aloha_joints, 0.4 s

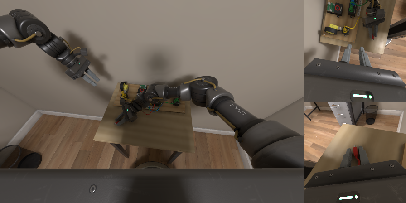R joints 70 -3 -108 71 -26 22 -127, 413 204 817, -35 74 -57, 90 43 0, 24. L joints 102 49 -101 89 -72 31 38, 549 301 1014, -5 -46 -89, -99 12 0, 25. Torso joints 736. Base. Head 0 54. Camera 123 1 1422, 59 0 -81, 0 -100 0
[1.788, 0.853, -1.762, 1.555, -1.251, 0.535, 0.666, 0.23, 1.221, -0.053, -1.878, 1.246, -0.446, 0.390, -2.214, 0.22, 0.736, 0.000, 0.000, 0.000, 0.000, 0.944]

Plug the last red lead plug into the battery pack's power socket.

[1.788, 0.853, -1.763, 1.554, -1.251, 0.536, 0.666, 0.23, 1.216, -0.056, -1.880, 1.238, -0.443, 0.391, -2.218, 0.00, 0.736, 0.000, 0.000, 0.000, 0.001, 0.943]
